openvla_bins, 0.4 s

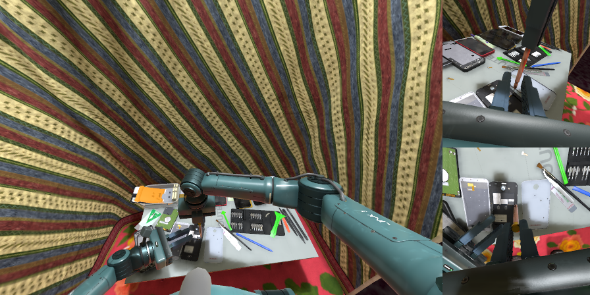R -75 260 594, -1 79 61, 99 -7 10, 12. L -120 311 614, 83 -15 54, 53 51 -68, 17. Base. Camera 955, 0 -79 -61

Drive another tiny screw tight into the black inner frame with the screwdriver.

127 120 122 128 128 128 0 128 128 128 128 128 128 40 128 128 128
